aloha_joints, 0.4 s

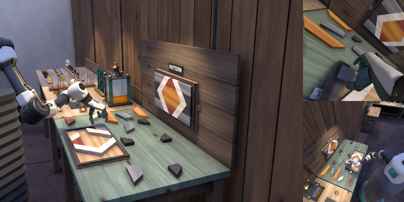R joints -14 37 110 1 -75 64, 366 -461 58, 1 -3 -100, 66 -75 2, 41, tips 15 9 124, 15 84 126, 7 44 69, -10 41 62, -22 40 55. Torso joints 460. Base. Camera -1015 -1329 622, 89 36 -27, 37 -93 -1
[-0.240, 0.641, 1.927, 0.016, -1.316, 1.123, 0.42, 0.015, 0.009, 0.124, 0.015, 0.084, 0.126, 0.007, 0.044, 0.069, -0.010, 0.041, 0.062, -0.022, 0.040, 0.055, 0.460, 0.000, 0.000, 0.000]

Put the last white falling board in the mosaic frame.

[0.100, 0.267, 1.706, -0.339, -1.520, 1.106, 0.41, 0.015, 0.009, 0.124, 0.015, 0.085, 0.126, 0.007, 0.044, 0.073, -0.010, 0.040, 0.065, -0.022, 0.040, 0.058, 0.460, 0.000, 0.000, 0.000]
